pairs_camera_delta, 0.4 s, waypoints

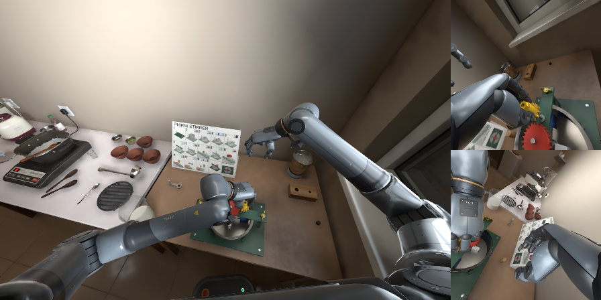R 132 16 607, -1 69 72, -94 -26 24, 44, tips 17 17 124, 26 77 125, 6 77 124, -13 40 67. L 77 214 595, 6 69 72, -88 38 -29, 15, tips 17 -29 124, 25 -61 125, 6 -60 124, -14 -43 56. Base. Head -4 46. Camera 799, 0 -69 -72

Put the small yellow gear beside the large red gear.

R: position x=+0 y=+0 z=-1 rotation rx=+0.1 ry=+0.0 rz=+0.0 thumb thumb_x=+0 thumb_y=+0 thumb_z=+0 index index_x=+0 index_y=+0 index_z=+0 middle middle_x=+0 middle_y=+0 middle_z=+0 ring ring_x=+0 ring_y=+0 ring_z=+0 | L: position x=+0 y=+6 z=+6 grip=-14 thumb thumb_x=+3 thumb_y=-19 thumb_z=-6 index index_x=-1 index_y=+10 index_z=-3 middle middle_x=+0 middle_y=+7 middle_z=-3 ring ring_x=+0 ring_y=+0 ring_z=+0 | base forward=+0 left=+0 turn_left=+0.0
